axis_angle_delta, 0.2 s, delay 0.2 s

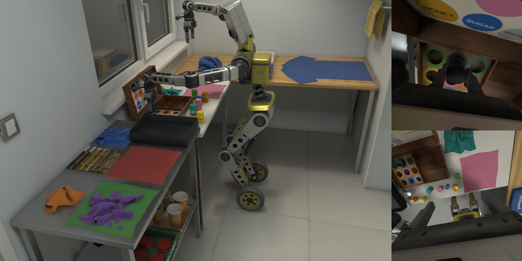R 403 0 434, 0 0 -100, 0 -100 0, 110. L 574 363 87, 0 0 -100, 0 -100 0, 41. Base. Camera -242 2148 959, 25 -84 -48, -96 -26 -5

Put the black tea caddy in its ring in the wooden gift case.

right position: 0.0 0.0 0.0
left position: 0.0 0.0 -1.0; gripper: 3.2
base: 0.0 0.0 0.0
